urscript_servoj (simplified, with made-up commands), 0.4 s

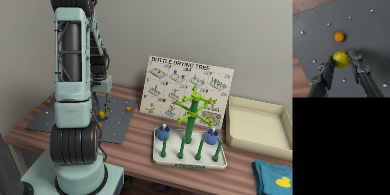R joints -22 27 -5 117 3 36 10, 439 129 79, 0 -1 -100, -8 100 -1, 32. Torso joints 340. Base. Camera -325 -262 747, 80 19 -57, 27 -96 5
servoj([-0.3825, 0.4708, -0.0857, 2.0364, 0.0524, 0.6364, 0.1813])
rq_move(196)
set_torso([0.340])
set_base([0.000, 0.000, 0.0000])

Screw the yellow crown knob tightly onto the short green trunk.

servoj([-0.2085, 0.3534, -0.0303, 2.0694, 0.0095, 0.7182, -0.2003])
rq_move(255)
